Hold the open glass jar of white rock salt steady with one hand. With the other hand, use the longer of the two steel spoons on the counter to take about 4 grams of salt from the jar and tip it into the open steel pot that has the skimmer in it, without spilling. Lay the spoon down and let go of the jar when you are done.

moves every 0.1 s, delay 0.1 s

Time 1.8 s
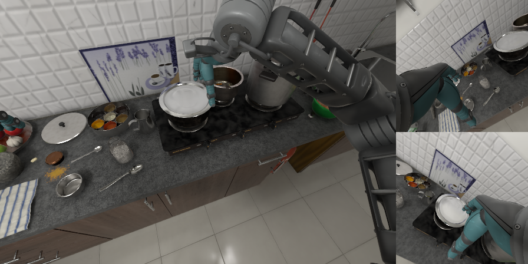C552 R505568340500600499470501595096t515488623i521606624m504606625r487607622e592561298 L418557285500600501530501405096t515512623i521394624m504394625r487393622e392514176

hold
B500504500
B500513500
B500526500
B499539500
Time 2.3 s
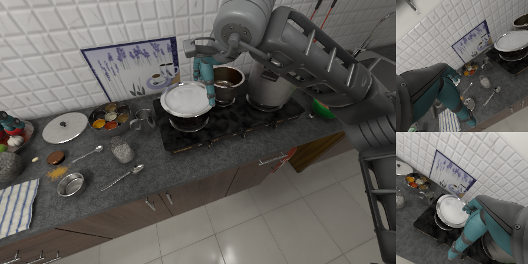C552 R504568340501600499470501595096t515488623i521606624m504606625r487607622e592561298 L416557285500600501530501405096t515512623i521394624m504394625r487393622e392514176

B499550499
B500557499
B499561499
B499562500
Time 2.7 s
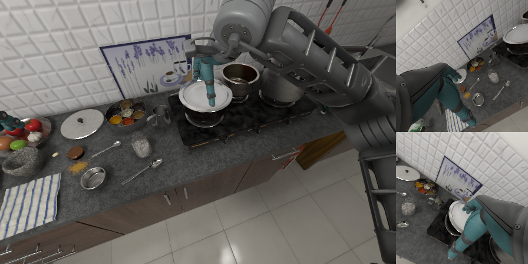C553 R502568336500600499468501595096t515488623i521606624m504606625r487607622e593560297 L416557280500600501532501405096t515512623i521394624m504394625r487393622e395514172

B499560500
B499555500
B499548499
B499537499
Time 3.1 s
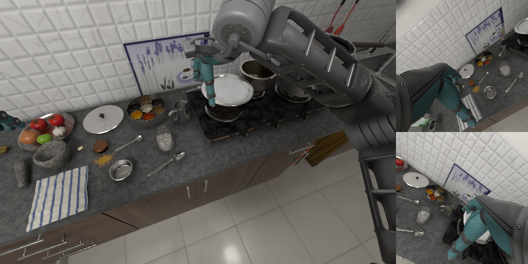C553 R503570339500600499469501595096t515488623i521606624m504606625r487607622e591562298 L416558284500600501531501405096t515512623i521394624m504394625r487393622e392516175

B500525500
B500512500
B500502507
B500499522
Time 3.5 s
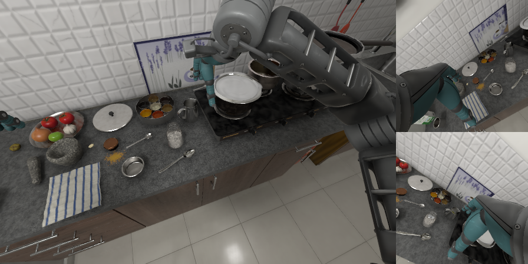C553 R505569339500600499468501595096t515488623i521606624m504606625r487607622e592562298 L418558283500600501531501405096t515512623i521394624m504394625r487393622e394515174

B500499540
B500500553
B500500559
B500501556
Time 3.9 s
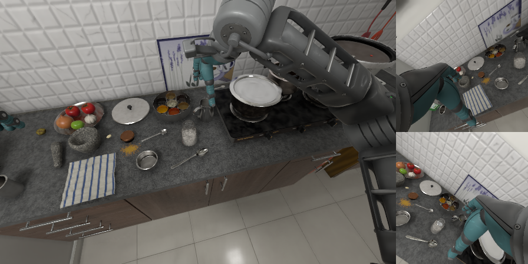C552 R501565338500600499468501595096t515488623i521606624m504606625r487607622e589557297 L414554282500600501531501405096t515512623i521394624m504394625r487393622e390511173

B500501546
B500500529
hold
hold
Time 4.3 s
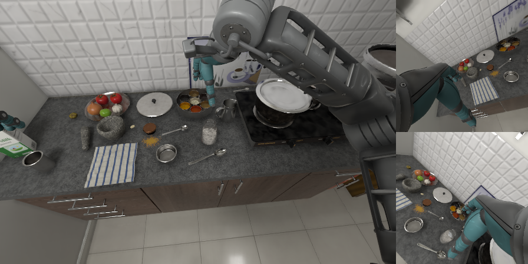C553 R505570345501600499469501595096t515488623i521606624m504606625r487607622e592562304 L418558290500600501531501405096t515512623i521394624m504394625r487393622e393516181

hold
hold
hold
hold
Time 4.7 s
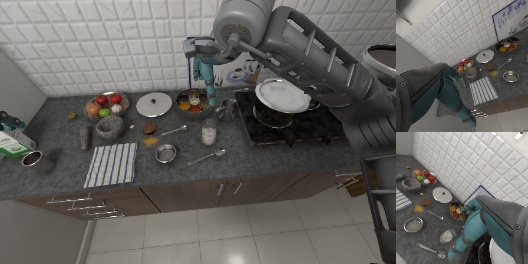C552 R506567341500600499468501595096t515488623i521606624m504606625r487607622e593559300 L419555285500600501532501405096t515512623i521394624m504394625r487393622e395513176

Rm500497500
Ri498500500m500480498r500487501
Ri496500500m500453483r500460494
Ri495500500m502444459r502439468
Rm502460454r503449451
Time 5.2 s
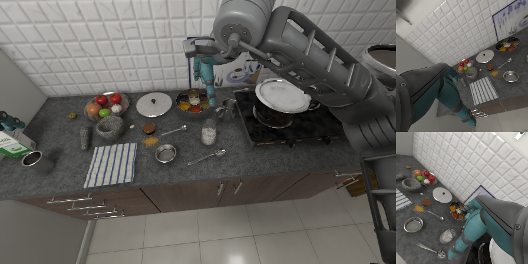C552 R506567341500600499468501595085t515488623i518605624m504571616r487578620e593559300 L419555285500600501532501405096t515512623i521394624m504394625r487393622e395513176

Ri498500500m502484467r503476453
hold
hold
Rr500500497
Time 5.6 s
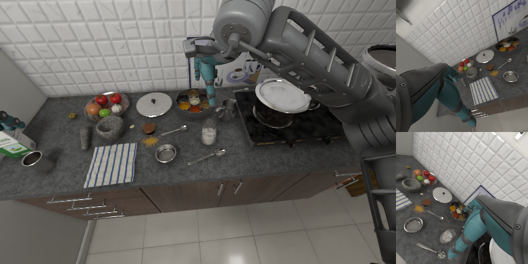C552 R506567341500600499468501595071t515488623i516605624m506543575r490541568e593559300 L419555285500600501532501405096t515512623i521394624m504394625r487393622e395513176

hold
L500500500500499498500
L499500499501497496500
L498500499502494493500
L498499499502492490500
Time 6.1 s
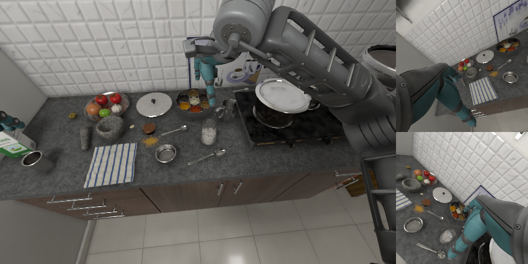C552 R506567341500600499468501595071t515488623i516605624m506543575r490540566e593559300 L419555285503600501534500406096t515512623i521394624m504394625r487393622e394513175

L497499499503491488500e496505493
L496499499503489485500
L496499499503487482500
L495498499503485480500e494510490
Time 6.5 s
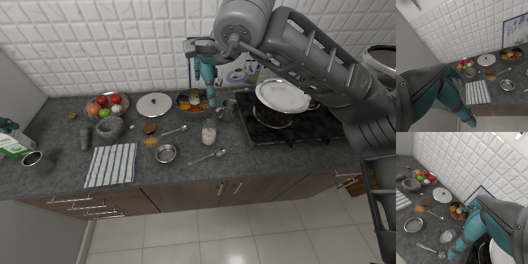C552 R506567341500600499468501595071t515488623i516605624m506543575r490540566e593559300 L418555285518598506544498410096t515512623i521394624m504394625r487393622e392516172

L495498499503483477500e495510488
L495497500503481474500e492513488
L494497500503480472500e490516488
L492496501502480470500e490517488
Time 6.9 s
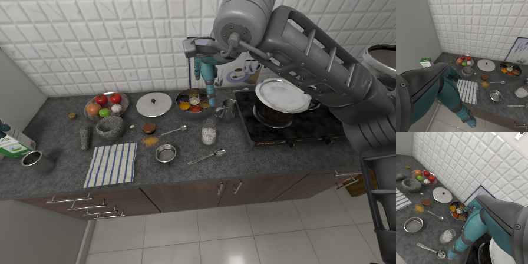C552 R506567341500600499468501595071t515488623i516605624m506543575r490540566e593559300 L417553285550584521563481425096t515512623i521394624m504394625r487393622e389521168

L492495501502479467500e490519488
L491495502501478464500e490521489
L490495503499477462500
L489495503497477459500
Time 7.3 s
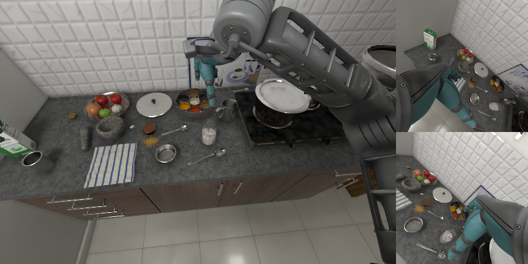C552 R506567341500600499468501595071t515488623i516605624m506543575r490540566e593559300 L415550286572557540568454442096t515512623i521394624m504394625r487393622e385529162

L488496504496478457500
L488498505495479455500
L488499505493480453500
L488501506490482452500e490530497
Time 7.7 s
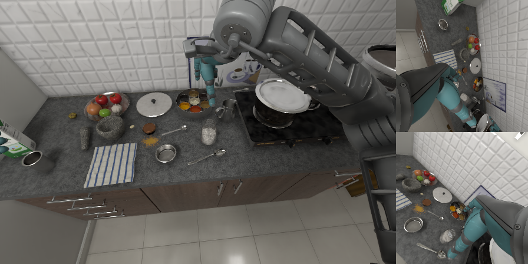C552 R506567341500600499468501595071t515488623i516605624m506543575r490540566e593559300 L409546289574504567534412467096t515512623i521394624m504394625r487393622e380540159

L489503507488484450500e490532501
L491506509487485449500e491532502
L494508510485487448500e492531504
L498511511483491448500e492531508
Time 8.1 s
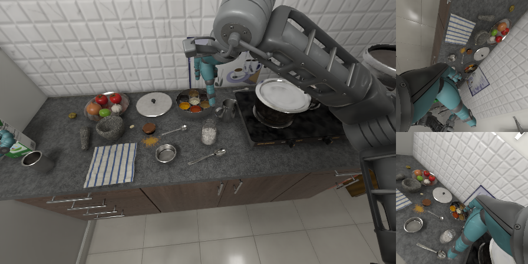C552 R506567341500600499468501595071t515488623i516605624m506543575r490540566e593559300 L403546293544471585468407484096t515512623i521394624m504394625r487393622e376553159

L501513512482493448500e492532511
L505514514480495448500
L509515515479497447500
L512516516478499447500e496526517
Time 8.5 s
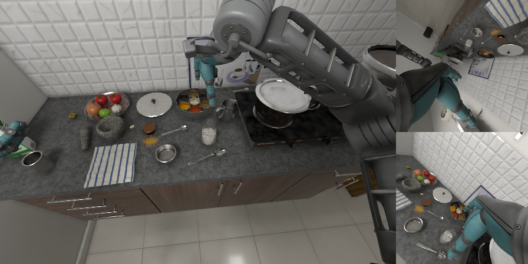C552 R506567341500600499468501595071t515488623i516605624m506543575r490540566e593559300 L402551298510475596411455497096t515512623i521394624m504394625r487393622e373567164

L515517517477500448500e497524517
L518517518477501450500
L520518518476501450500
L521520518475501451500
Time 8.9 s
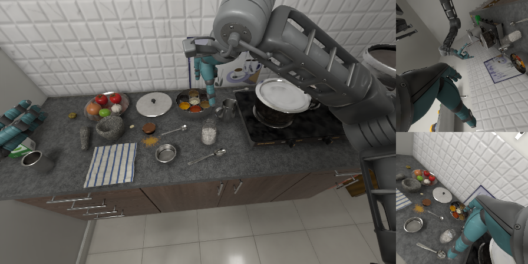C552 R506567341501600499468501595071t515488623i516605624m506543575r490540566e593559300 L407558305501502600403523500096t515512623i521394624m504394625r487393622e372578172

L521522518475501452500
L521523517475500453500
L522525515474499455500
L522527514474499457500
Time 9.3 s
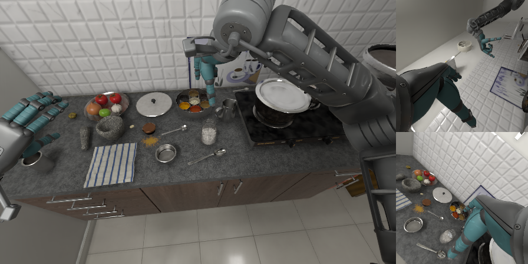C552 R506567341500600499468501595071t515488623i516605624m506543575r490540566e593559300 L418570314519536591451584477096t515512623i521394624m504394625r487393622e372587180

L521528512475498459500
L521528510476497462500e506517514
L522528507476497465500e505512512
L521527505477497467500e505512511
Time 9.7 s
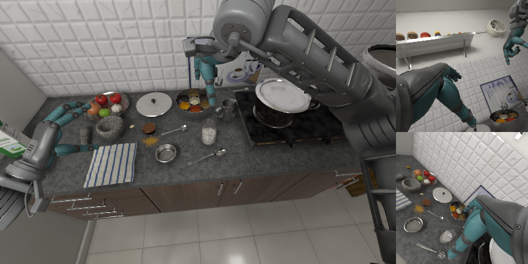C552 R506567341501600499468501595071t515488623i516605624m506543575r490540566e593559300 L428583318545549575507582443096t515512623i521394624m504394625r487393622e375595187

L521528503478497470500e506514511
L520526502480496474500e506512510
L520524500481496477500e505510509
L518521499483496480500e505509508
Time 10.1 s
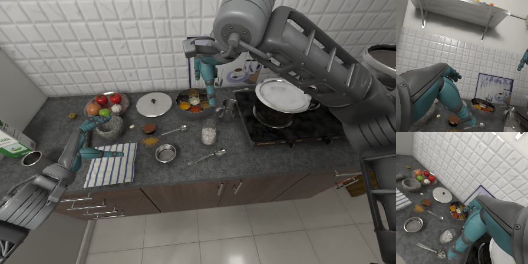C552 R506567341501600499468501595071t515488623i516605624m506543575r490540566e593559300 L438595320564546562541548422096t515512623i521394624m504394625r487393622e377601191

L516519498485497482500e505508507
L514517498487497485500e504507506
L511514498489497488500e503506505
L510510498491498491500
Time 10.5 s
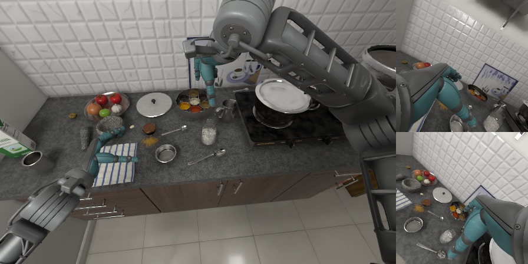C552 R506567341500600499468501595071t515488623i516605624m506543575r490540566e593559300 L445603319573540556553518417096t515512623i521394624m504394625r487393622e379605194

L507508498493499494500
L504505499496499496500
L502502499
hold
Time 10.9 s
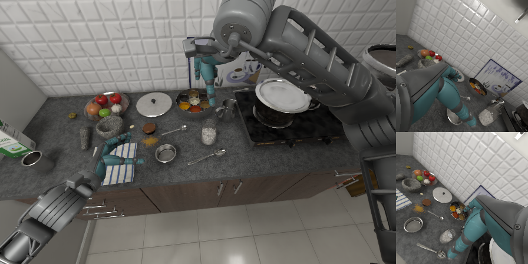C552 R506567341500600499468501595071t515488623i516605624m506543575r490540566e593559300 L449607318576538553557501418096t515512623i521394624m504394625r487393622e380607196

L500500500
hold
hold
R500503500499502501500t500511501i500489501 Lt500497501i500502501m500501500r500503500
R500507499497504502500t500512501 Lt500489503i500506502m500504501
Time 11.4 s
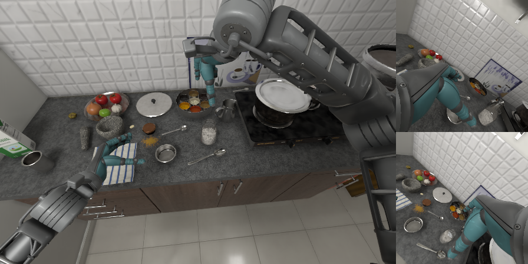C552 R506567341500600499469501595071t515488623i516605624m506543575r490540566e593559300 L449607318576537553557500418096t515512623i521394624m504394625r487393622e380607196

R500510499494509503500t500513501i500487500 L500501501t500495501i500502501m500502500
R501511500491515505500t500510496i499487489 L501501502t500501500m500502500
R501514501489520506500t500511490i500486484 L502501502
R500516501488523507500t501513483i501489484 L502501502
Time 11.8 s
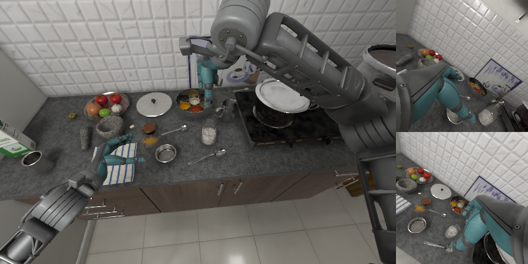C552 R506571340493599489485510598044t515505623i515584620m506543575r490540566e593561301 L450607319576537553557500418095t515507624i521398626m504397626r488396622e381607196

R500517500488525507500i502490492e497501501 L502502502
R501517500488526506500t501511491i502490497e499496500 L502502502
R501517500489526505500t501510497i501495500e500490499 L503503503
R500518500489526504500t501510499i500495500e500493499 L503504503
